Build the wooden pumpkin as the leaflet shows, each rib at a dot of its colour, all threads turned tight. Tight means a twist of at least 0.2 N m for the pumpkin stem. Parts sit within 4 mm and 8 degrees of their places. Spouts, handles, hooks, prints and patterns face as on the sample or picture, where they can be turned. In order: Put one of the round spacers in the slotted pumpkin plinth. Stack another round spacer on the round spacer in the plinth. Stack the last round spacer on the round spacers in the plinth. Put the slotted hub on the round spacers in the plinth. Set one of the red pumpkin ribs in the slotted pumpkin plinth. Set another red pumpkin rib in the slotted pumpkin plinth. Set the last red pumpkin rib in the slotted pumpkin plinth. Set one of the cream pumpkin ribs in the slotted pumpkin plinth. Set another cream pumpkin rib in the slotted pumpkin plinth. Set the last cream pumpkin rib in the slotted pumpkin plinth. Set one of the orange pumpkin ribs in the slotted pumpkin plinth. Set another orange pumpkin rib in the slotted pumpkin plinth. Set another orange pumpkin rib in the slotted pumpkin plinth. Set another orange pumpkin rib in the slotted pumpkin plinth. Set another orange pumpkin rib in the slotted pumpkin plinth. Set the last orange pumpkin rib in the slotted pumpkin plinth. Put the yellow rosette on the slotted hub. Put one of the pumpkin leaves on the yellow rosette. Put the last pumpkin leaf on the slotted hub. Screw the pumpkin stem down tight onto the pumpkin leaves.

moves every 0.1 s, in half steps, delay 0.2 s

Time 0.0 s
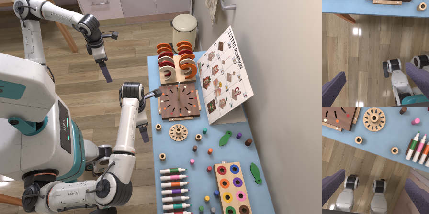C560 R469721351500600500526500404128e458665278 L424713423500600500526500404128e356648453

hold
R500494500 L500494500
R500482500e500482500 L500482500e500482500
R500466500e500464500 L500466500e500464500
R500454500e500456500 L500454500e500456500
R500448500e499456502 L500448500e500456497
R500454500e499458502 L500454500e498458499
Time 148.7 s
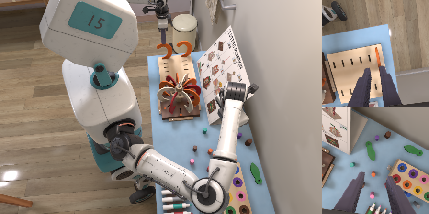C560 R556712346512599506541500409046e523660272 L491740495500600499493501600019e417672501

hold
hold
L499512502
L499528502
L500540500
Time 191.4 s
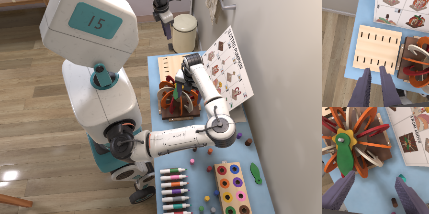C560 R523737391500600501589500454096e537663319 L498712474513599505541500409019e424668500

R569530432500524500500e494512428
R571530432501526498500
R570530431501526498500
R570530431500524497500
R569532432500524497500
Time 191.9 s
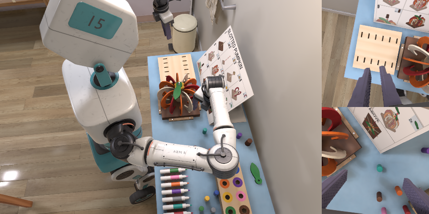C560 R543745372501600503575501434118e536668297 L498713474512599505541500409019e424668500

R569532432500524497500
R570530431501524498500
R571530432501526498500e485514462
R571532432500526497500e487508471
R570532431500524497500
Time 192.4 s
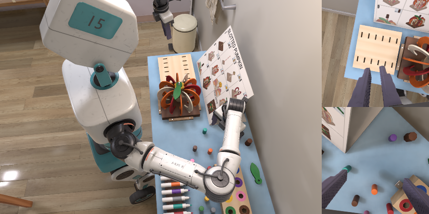C560 R562754352503600503558501418118e532674282 L498712474513599506541500409019e424668500

R570530431501524496500
R570530431501524496500
R570532431500526497500
R570532433500526497500
R567530434500524497500
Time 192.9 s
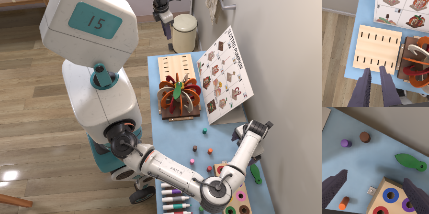C560 R581763333506600503536500407118e529678276 L498712474512599506541500409019e424668500

R563526438500522497500
R549520452500516497500
R534514468500512497500
R517508483
hold
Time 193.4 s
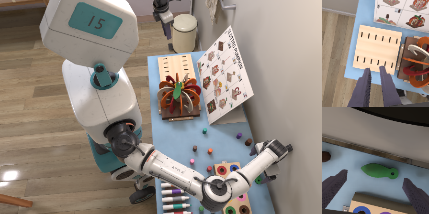C560 R597770316508600502517500401118e530683277 L498713474512599506541500409019e424668500

hold
hold
R500514500
R498532499e502508504
R498546499e504510508 Le497496500
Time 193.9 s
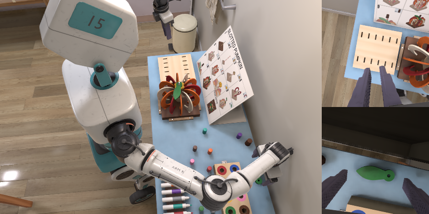C560 R599771315508600501515500401118e530684278 L498713474512599506541500409019e424668500

R500550500
R500546500
R500536500
R500518500
hold
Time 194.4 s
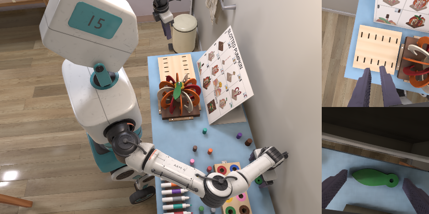C560 R598783315508600501516500401118e531688281 L498713474512599506541500409019e424667500

hold
hold
R502498501500502500460
R500498500500502500460
R500500500500500500460
R500500500500500500460
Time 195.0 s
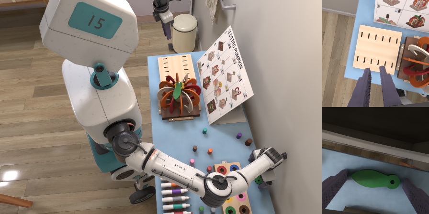C560 R598785315508600501515500401118e531689281 L498713474512599506541500409019e424667500

R500500500500500500490
R500500500500500500490
R500500500500500500490
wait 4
R500478500
R500452500
R500426500
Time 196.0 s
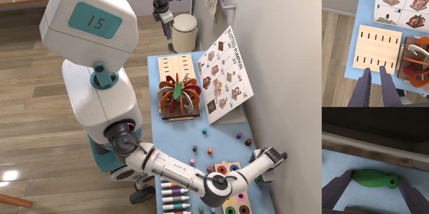C560 R598784315508600501515500401101e531689281 L498713474512599506541500409019e424667500

R495408506
R480408525
R462422546500498500500
R448438563
R440450573499498502500e499474502
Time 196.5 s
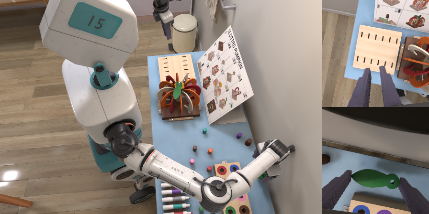C560 R596764317509600502515500401101e529680276 L498713474512599506541500409019e424667500

R438460576e504476511
R435466579500498503500e509478520
R436470582502496501500
R436472582
R434476580502498501500
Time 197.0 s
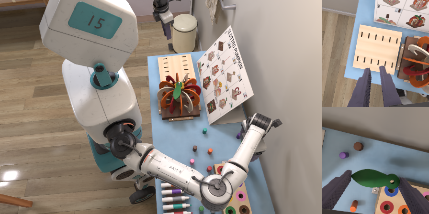C560 R580750337509600501517499401101e529674277 L498713474512599506541500409019e424667500

R434478580
R436478582502498501500e516480550
R434480583e516476557
R433482582500496500500
R433482582
